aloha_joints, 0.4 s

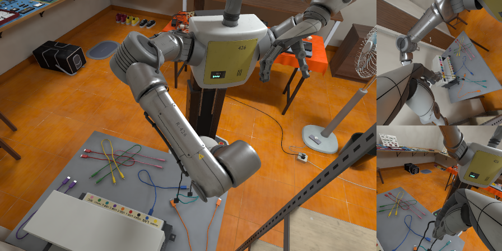R joints 110 51 -120 72 -44 110 44, 560 -270 359, -6 -34 -94, -98 18 0, 0, tips 19 45 123, 20 57 125, 7 49 67, -12 47 60. L joints -31 146 81 125 131 -42 -26, 441 29 566, 50 0 -86, 13 99 8, 104, tips 9 10 133, 25 -112 135, 7 -113 135, -11 -113 131. Torso joints 773. Base. Camera 879 -369 923, -63 17 -76, 21 98 4
[-0.542, 2.555, 1.416, 2.185, 2.288, -0.732, -0.451, 1.00, 0.009, 0.010, 0.133, 0.025, -0.112, 0.135, 0.007, -0.113, 0.135, -0.011, -0.113, 0.131, 1.912, 0.890, -2.100, 1.254, -0.767, 1.915, 0.763, 0.00, 0.019, 0.045, 0.123, 0.020, 0.057, 0.125, 0.007, 0.049, 0.067, -0.012, 0.047, 0.060, 0.773, 0.000, 0.000, 0.000]

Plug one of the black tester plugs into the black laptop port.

[-0.541, 2.555, 1.416, 2.185, 2.288, -0.732, -0.451, 1.00, 0.009, 0.010, 0.133, 0.025, -0.112, 0.135, 0.007, -0.113, 0.135, -0.011, -0.113, 0.131, 1.912, 0.890, -2.100, 1.255, -0.767, 1.915, 0.763, 0.00, 0.021, 0.062, 0.115, 0.023, 0.041, 0.115, 0.007, 0.049, 0.067, -0.012, 0.047, 0.060, 0.773, 0.000, 0.000, 0.000]
